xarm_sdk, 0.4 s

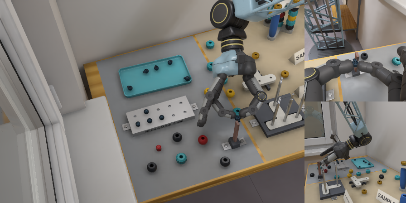R 506 188 880, -85 16 -50, 19 98 0, 7, tips 0 -16 158, 30 95 176, 0 14 161, -30 94 177. Base. Camera -47 462 1715, 62 -6 -78, -19 -98 -8
arm.set_servo_cartesian([506.4, 187.9, 879.8, -179.9, -60.1, 169.0])
arm.set_gripper_position(40)
arm.move_thumb(0.0, -16.1, 158.4)
arm.move_index(30.3, 94.9, 176.4)
arm.move_middle(0.0, 14.3, 161.1)
arm.move_ring(-30.3, 94.3, 176.7)
base.move(0.0, 0.0, 0.0)

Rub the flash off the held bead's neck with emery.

arm.set_servo_cartesian([500.7, 188.5, 875.5, -179.7, -62.0, 168.3])
arm.set_gripper_position(0)
arm.move_thumb(0.0, -6.5, 151.8)
arm.move_index(30.3, 95.3, 176.2)
arm.move_middle(0.0, -2.7, 151.2)
arm.move_ring(-30.3, 94.3, 176.8)
base.move(-0.1, 0.0, 0.0)
